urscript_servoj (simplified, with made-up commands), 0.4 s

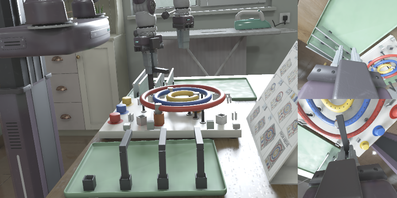R joints -54 38 23 101 -12 19 112, 287 103 150, 5 -5 -100, -73 -69 0, 14. L joints 26 23 37 91 0 29 3, 403 357 200, 0 0 -100, 48 -88 0, 28. Torso joints 776. Base. Camera 416 -1059 383, -12 95 -28, 99 10 -7
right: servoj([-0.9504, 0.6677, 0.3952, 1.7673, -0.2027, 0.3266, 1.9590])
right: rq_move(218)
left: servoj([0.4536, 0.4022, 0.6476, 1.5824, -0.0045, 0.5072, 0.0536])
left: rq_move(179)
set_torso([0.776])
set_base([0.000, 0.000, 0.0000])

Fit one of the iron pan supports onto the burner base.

right: servoj([-0.9495, 0.6740, 0.4024, 1.7643, -0.2143, 0.3169, 1.9695])
right: rq_move(255)
set_base([0.000, 0.000, -0.0001])
